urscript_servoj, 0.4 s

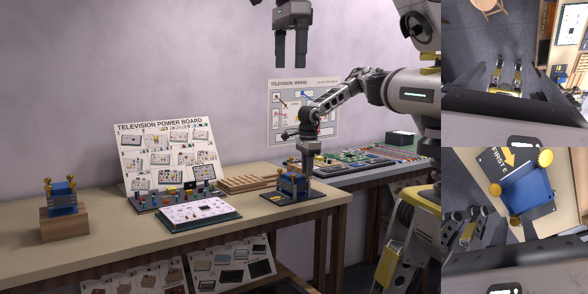R joints 79 114 -107 134 -106 68 -159, 199 -419 104, 0 0 -100, 2 -100 0, 29. L joints 142 1 -121 58 -32 99 -133, 441 10 492, 0 0 -100, 0 -100 0, 110. Torso joints 457. Base. Camera 746 800 489, -18 -96 -22, -98 19 -2
servoj([1.3850, 1.9964, -1.8632, 2.3392, -1.8466, 1.1875, -2.7741]) # right
rq_move(189) # right
servoj([2.4856, 0.0104, -2.1195, 1.0189, -0.5591, 1.7219, -2.3242]) # left
rq_move(0) # left
set_torso([0.457])
set_base([0.000, 0.000, 0.0000])

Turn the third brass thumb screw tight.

servoj([1.3837, 1.9992, -1.8635, 2.3412, -1.8486, 1.1867, -2.7717]) # right
rq_move(219) # right
servoj([2.4862, 0.0109, -2.1195, 1.0203, -0.5591, 1.7215, -2.3239]) # left
